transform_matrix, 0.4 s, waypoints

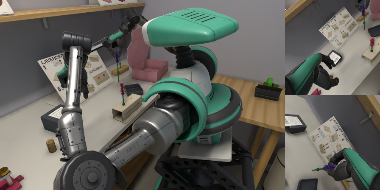R 517 -186 267, 3 -16 -99, 97 25 -1, 7, tips 15 34 125, 24 57 126, 6 55 126, -10 41 60, -22 40 55. L 423 218 251, -4 -6 -100, -92 38 1, 35, tips 15 -22 125, 24 -72 125, 6 -72 125, -9 -40 66, -21 -39 59. Base. Camera -8 655 556, 36 -80 -49, -92 -40 -2
right matrix: -0.252 0.967 0.031 0.517 0.953 0.254 -0.163 -0.186 -0.166 -0.011 -0.986 0.267; gripper: 0.007; thumb: 0.015 0.034 0.125; index: 0.024 0.057 0.126; middle: 0.006 0.055 0.126; ring: -0.010 0.041 0.060; little: -0.022 0.040 0.055
left matrix: -0.381 -0.924 -0.040 0.423 -0.922 0.383 -0.064 0.218 0.074 0.012 -0.997 0.251; gripper: 0.035; thumb: 0.015 -0.022 0.125; index: 0.024 -0.072 0.125; middle: 0.006 -0.072 0.125; ring: -0.009 -0.040 0.066; little: -0.021 -0.039 0.059
base: 0.000 0.000 0.000

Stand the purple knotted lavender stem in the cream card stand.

right matrix: -0.260 0.965 0.032 0.516 0.951 0.262 -0.163 -0.186 -0.166 -0.012 -0.986 0.266; gripper: 0.000; thumb: 0.015 0.039 0.123; index: 0.024 0.056 0.125; middle: 0.006 0.051 0.124; ring: -0.010 0.041 0.061
left matrix: -0.381 -0.924 -0.040 0.424 -0.922 0.383 -0.064 0.217 0.074 0.013 -0.997 0.251; index: 0.024 -0.071 0.125; ring: -0.010 -0.040 0.065; little: -0.021 -0.039 0.060
base: -0.041 0.021 -0.069
